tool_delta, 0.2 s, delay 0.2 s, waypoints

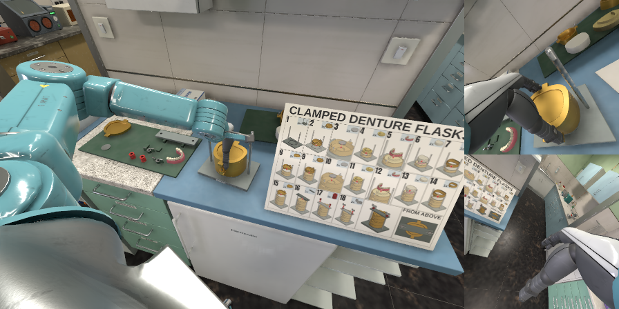R 490 90 -226, 0 100 0, 64 0 77, 96, tips 15 -12 123, 21 106 124, 4 106 125. L -14 438 463, 5 100 1, -7 1 -100, 96, tips 15 9 124, 23 -103 125, 7 -107 125. Base. Head 40 44. Camera 524, 0 70 72, 100 0 0

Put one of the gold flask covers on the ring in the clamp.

R500500500500500501500t500500500 L500500500t500501500i500499499m500502500 B500500500
